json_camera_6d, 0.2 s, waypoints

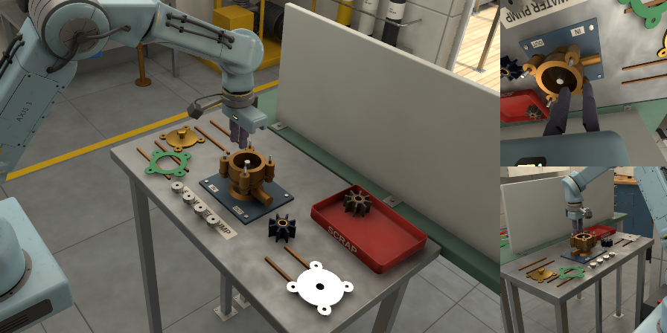R -30 -63 1065, -4 80 60, -60 -50 62, 20. Base. Camera 717, 4 -80 -60
{"arm": {"position": [-0.030, -0.063, 1.065], "rotation": [-0.795, 0.335, -0.505, -0.605, -0.498, 0.621], "gripper": 0.020}, "base": [0.000, 0.000, 0.000]}

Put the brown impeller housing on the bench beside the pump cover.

{"arm": {"position": [-0.034, -0.050, 1.077], "rotation": [-0.777, 0.353, -0.521, -0.628, -0.492, 0.603], "gripper": 0.020}, "base": [0.000, 0.000, 0.000]}
